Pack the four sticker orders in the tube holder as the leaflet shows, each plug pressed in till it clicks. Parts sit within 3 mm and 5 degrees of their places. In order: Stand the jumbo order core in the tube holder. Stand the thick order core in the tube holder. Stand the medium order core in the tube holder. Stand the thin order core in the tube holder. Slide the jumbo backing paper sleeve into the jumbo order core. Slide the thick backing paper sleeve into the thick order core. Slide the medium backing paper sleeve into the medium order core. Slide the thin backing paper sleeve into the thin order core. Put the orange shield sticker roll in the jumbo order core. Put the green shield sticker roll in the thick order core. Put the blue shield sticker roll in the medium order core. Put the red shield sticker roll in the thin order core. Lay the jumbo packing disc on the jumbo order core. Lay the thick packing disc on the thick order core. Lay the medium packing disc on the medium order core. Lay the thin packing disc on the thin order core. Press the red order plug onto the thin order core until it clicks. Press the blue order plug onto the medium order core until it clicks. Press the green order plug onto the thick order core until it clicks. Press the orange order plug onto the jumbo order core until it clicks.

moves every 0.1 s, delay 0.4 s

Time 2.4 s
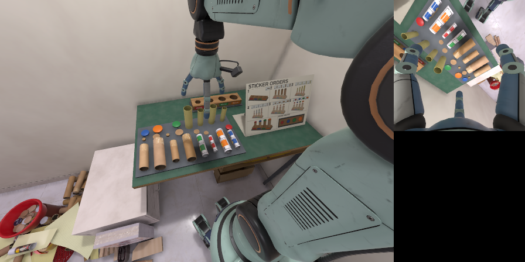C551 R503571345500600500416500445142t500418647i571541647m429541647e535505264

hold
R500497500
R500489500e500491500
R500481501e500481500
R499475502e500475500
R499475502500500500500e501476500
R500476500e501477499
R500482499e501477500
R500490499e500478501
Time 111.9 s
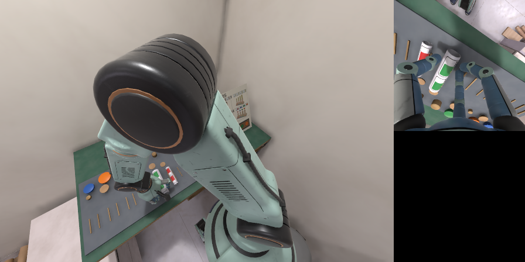C551 R454663291510599507418512445028t500453647i508505646m492505646e485523282

Rm499499501
Rt500510500
hold
Rt500510500m501500499
Rt500510499
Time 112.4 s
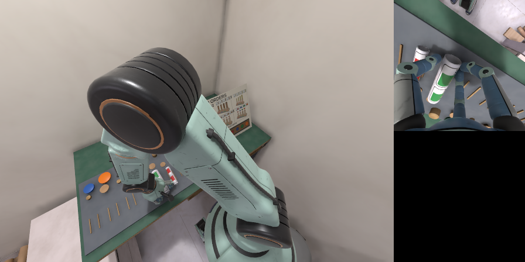C551 R455667292510599507418512445028t500453647i508505646m492505646e483525283

Rt500511498
Rt500512497i501497500m501497498
Rt500513497i501495500m501494498
Rt500513497i502493500m502492497
Ri501493499m503491497
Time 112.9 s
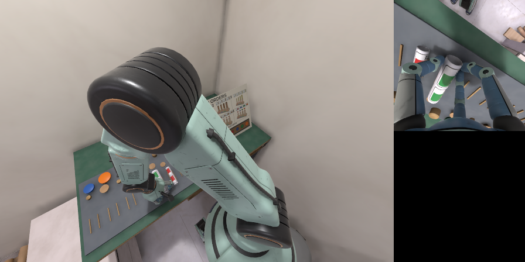C551 R455667292510599507418512445024t500461647i508507647m491507647e483525283

hold
hold
R500489506500499498500
R500477513500496496500
R500469527500492491500
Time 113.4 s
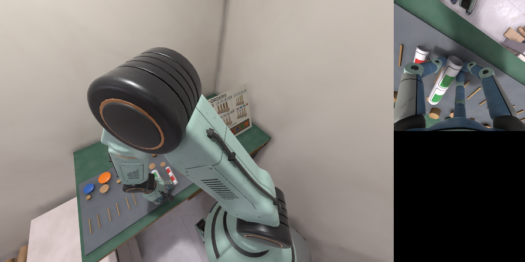C551 R455667292510599507418512445022t500465647i509507647m491507647e483525283

R500466540500488485500
R499466546501485481500
R498467548502483478500
R498467550502481475500
R499468550502479474500
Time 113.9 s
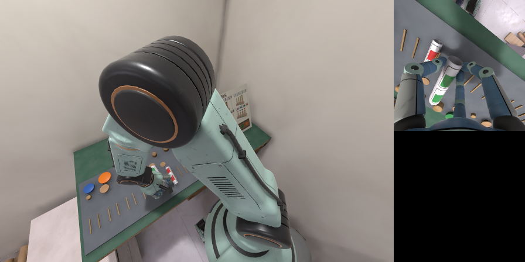C551 R455659298517598508422518440022t500464647i509506647m492507647e487522284

R499469549502478473500
R499470549502477472500
R499472548502477471500
R500473548503476471500
R500473548503476471500
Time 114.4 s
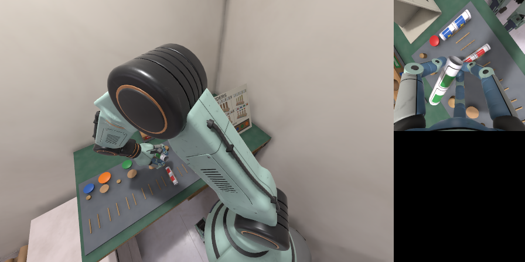C551 R456640325550585520459543419022t500464647i509506647m492507647e483527290

R500473549503476471500
R501473550502477471500
R501474551502477472500
R501474553502477473500
R501475553502478475500
